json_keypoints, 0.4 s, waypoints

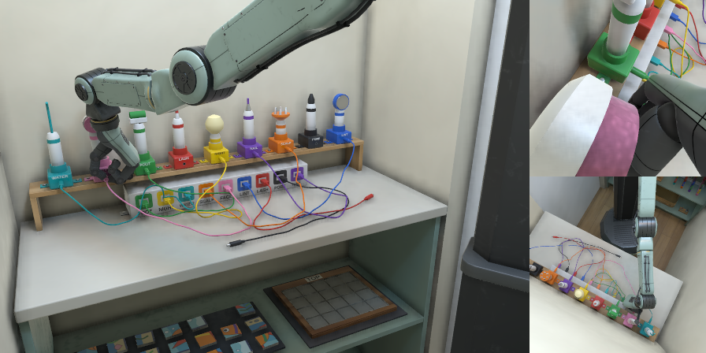R 823 -76 113, 44 30 -85, -47 -73 -50, 0, tips 22 43 128, 25 66 131, 8 55 76, -14 52 67. Base. Camera -127 633 533, 51 -79 -35, -84 -54 -2
{"arm": {"points": [769.9, -111.9, 214.7, 827.2, -68.9, 117.9, 817.8, -83.5, 107.9], "thumb": [22.1, 43.2, 128.4], "index": [24.7, 65.6, 130.9], "middle": [8.0, 54.6, 75.6], "ring": [-14.2, 52.5, 66.7]}, "base": [0.0, 0.0, 0.000]}

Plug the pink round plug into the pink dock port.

{"arm": {"points": [771.8, -112.4, 214.4, 830.3, -71.2, 117.5, 820.5, -85.5, 107.6], "thumb": [28.2, 66.7, 114.4], "index": [30.0, 43.6, 114.0], "middle": [8.0, 54.5, 75.2], "ring": [-14.3, 52.7, 66.3]}}
